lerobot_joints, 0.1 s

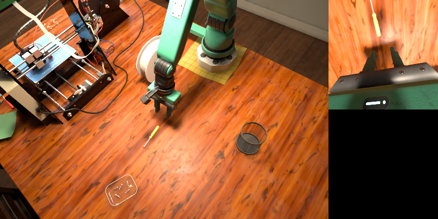R joints -1 17 130 20 -5, 381 9 49, 21 0 -98, 11 -99 2, 40. Camera 665 342 804, -34 -38 -86, -64 76 -9
{"j1.pos": -1.4, "j2.pos": 17.4, "j3.pos": 130.3, "j4.pos": 20.4, "j5.pos": -5.3, "grip.pos": 36}

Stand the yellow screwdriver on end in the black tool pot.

{"j1.pos": -2.1, "j2.pos": 22.5, "j3.pos": 125.1, "j4.pos": 20.4, "j5.pos": -4.6, "grip.pos": 36}
